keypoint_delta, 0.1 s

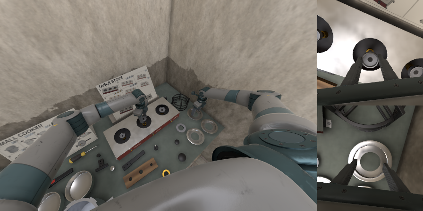R 345 817 565, 0 100 0, 78 0 62, 79. L -121 724 438, 0 100 0, 37 0 93, 48. Base. Camera 853, 0 79 62, 100 0 0

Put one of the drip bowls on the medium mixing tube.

R500519500501500501501499501 L500529500495500492503501510 B500500500
